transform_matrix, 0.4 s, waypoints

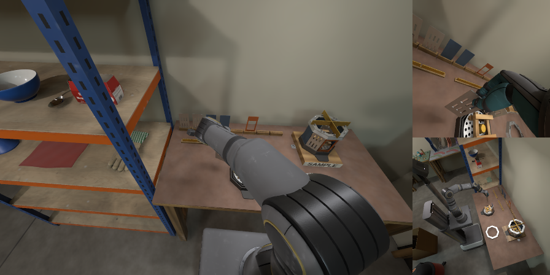R 448 140 172, 8 -3 -100, 87 -49 9, 0, tips 12 32 105, 18 42 105, 3 44 105. Base. Camera 18 166 668, 68 6 -73, 9 -100 0
matrix: 0.492 0.867 0.081 0.448 0.870 -0.492 -0.031 0.140 0.013 0.086 -0.996 0.172; gripper: 0.000; thumb: 0.012 0.032 0.105; index: 0.018 0.042 0.105; middle: 0.003 0.044 0.105
base: 0.000 0.000 0.000

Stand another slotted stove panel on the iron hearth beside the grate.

matrix: 0.650 0.758 0.058 0.379 0.760 -0.648 -0.055 0.097 -0.004 0.080 -0.997 0.170; thumb: 0.014 0.039 0.102; index: 0.017 0.038 0.104; middle: 0.003 0.042 0.104
